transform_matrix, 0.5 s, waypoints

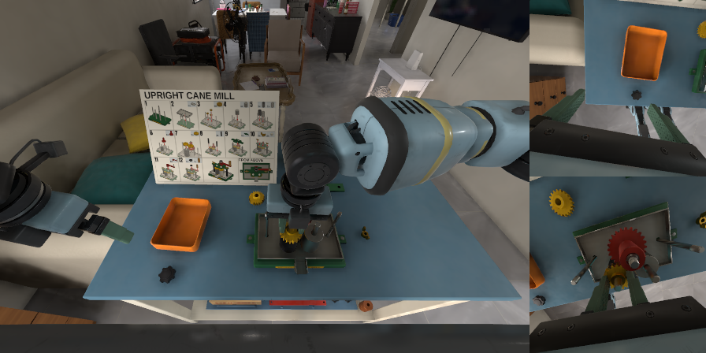R 380 -60 125, -1 0 -100, -5 -100 0, 31. L 342 311 185, 16 -2 -99, -18 -98 -1, 110. Base. Head 0 48. Camera 183 0 511, 67 0 -74, 0 -100 0
right matrix: 0.999 -0.050 -0.010 0.380 -0.050 -0.999 0.004 -0.060 -0.010 -0.004 -1.000 0.125; gripper: 0.031
left matrix: 0.971 -0.177 0.164 0.342 -0.175 -0.984 -0.022 0.311 0.165 -0.008 -0.986 0.185; gripper: 0.110
base: 0.000 0.000 0.000
head: 0.000 0.838

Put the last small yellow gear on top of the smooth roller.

right matrix: 0.999 -0.051 -0.013 0.380 -0.051 -0.999 0.006 -0.060 -0.014 -0.005 -1.000 0.140
left matrix: 0.971 -0.177 0.163 0.342 -0.176 -0.984 -0.022 0.311 0.164 -0.007 -0.986 0.185
